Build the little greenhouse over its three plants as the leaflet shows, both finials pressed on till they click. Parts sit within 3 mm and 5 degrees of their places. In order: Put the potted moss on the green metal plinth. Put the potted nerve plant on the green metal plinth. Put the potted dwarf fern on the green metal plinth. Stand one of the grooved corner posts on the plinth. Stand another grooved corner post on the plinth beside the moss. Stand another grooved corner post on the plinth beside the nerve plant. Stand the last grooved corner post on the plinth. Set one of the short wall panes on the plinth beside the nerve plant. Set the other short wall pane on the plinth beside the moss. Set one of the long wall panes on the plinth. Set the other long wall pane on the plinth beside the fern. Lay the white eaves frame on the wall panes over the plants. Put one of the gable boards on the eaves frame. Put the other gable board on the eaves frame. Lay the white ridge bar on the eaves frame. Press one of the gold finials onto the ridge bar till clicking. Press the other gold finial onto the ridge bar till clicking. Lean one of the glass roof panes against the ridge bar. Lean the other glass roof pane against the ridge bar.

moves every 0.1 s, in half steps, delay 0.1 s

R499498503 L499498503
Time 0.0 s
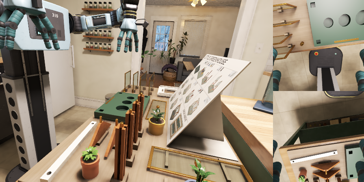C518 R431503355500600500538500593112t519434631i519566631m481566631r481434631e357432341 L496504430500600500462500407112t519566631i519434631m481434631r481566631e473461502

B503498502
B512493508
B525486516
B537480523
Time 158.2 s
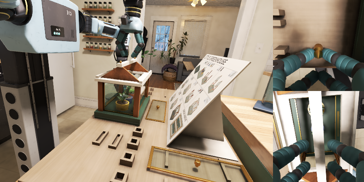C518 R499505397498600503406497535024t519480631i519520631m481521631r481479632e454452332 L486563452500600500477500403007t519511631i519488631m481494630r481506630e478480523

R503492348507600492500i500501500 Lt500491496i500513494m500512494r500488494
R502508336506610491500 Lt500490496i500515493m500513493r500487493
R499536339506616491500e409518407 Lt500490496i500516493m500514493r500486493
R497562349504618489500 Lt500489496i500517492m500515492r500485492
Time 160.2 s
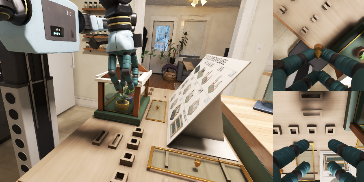C518 R500524344517599497523499597025t519480631i519521631m481521631r481479631e427461304 L494520450500600502555502417005t519510630i519489630m481495630r481505630e477465524

L530420379501410504500t500478488i500535476m500532476r500468476e555444382
L540442379500416502500
L540464398500430500500
L535484421500446500500
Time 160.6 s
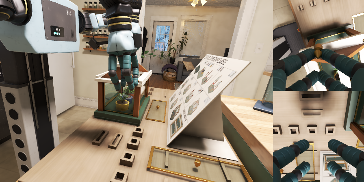C518 R500524344517599497523499597025t519480631i519521631m481521631r481479631e427461304 L499506432497600502589504454004t519510630i519489630m481495630r481505630e486456506

L521494453
L510500478498484498500
hold
hold
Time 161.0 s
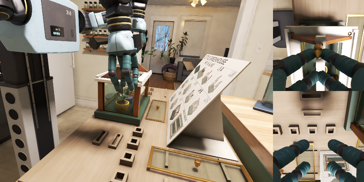C518 R500524343517599497523499597025t519480631i519521631m481521631r481479631e427461304 L503504421496600501597504476004t519510630i519489630m481495630r481505630e489454496

hold
hold
L500500502
L502504502
L500510502
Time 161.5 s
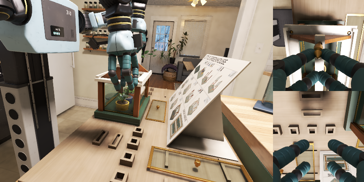C518 R500524343517599497523499597025t519480631i519521631m481521631r481479631e427461304 L503504421497600501597503477004t519510630i519489630m481495630r481505630e489454496

L500518502
L498520502
L498516502i500535475
hold
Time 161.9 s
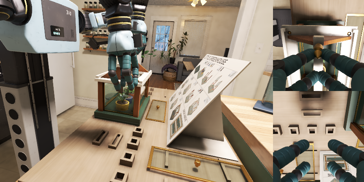C518 R500524343517599497523499597025t519480631i519521631m481521631r481479631e427461304 L504507421497600501597503477004t519510630i519489630m481495630r481505630e489455496

hold
hold
hold
L498506500
L498510500
